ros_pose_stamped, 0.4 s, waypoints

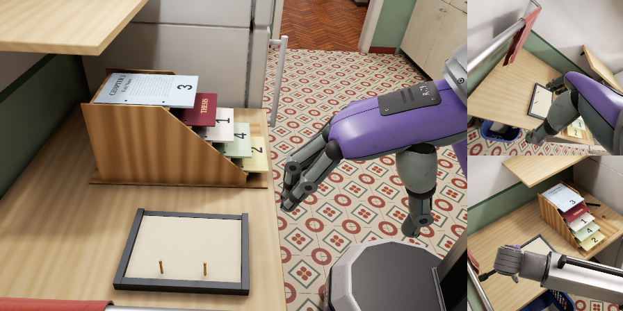R 480 581 344, 0 0 -100, 100 0 0, 93, tips 15 -10 122, 21 103 119, 4 105 123, -13 105 119, -28 101 98. Base. Camera 539 820 576, 18 -77 -62, -97 -26 4
pose: {position: {x: 0.4802, y: 0.5813, z: 0.3436}, orientation: {x: 0.707, y: 0.707, z: -0.001, w: 0.000}}
gripper: {position: 0.0931}
thumb: {thumb_x: 0.0148, thumb_y: -0.0097, thumb_z: 0.1220}
index: {index_x: 0.0213, index_y: 0.1034, index_z: 0.1191}
middle: {middle_x: 0.0039, middle_y: 0.1051, middle_z: 0.1229}
ring: {ring_x: -0.0126, ring_y: 0.1054, ring_z: 0.1195}
little: {little_x: -0.0284, little_y: 0.1015, little_z: 0.0984}
base: {forward: 0.0000, left: 0.0000, turn_left: 0.000}

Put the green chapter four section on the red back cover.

pose: {position: {x: 0.4798, y: 0.5814, z: 0.3437}, orientation: {x: 0.707, y: 0.707, z: 0.000, w: 0.000}}
base: {forward: -0.0786, left: 0.0408, turn_left: -0.106}
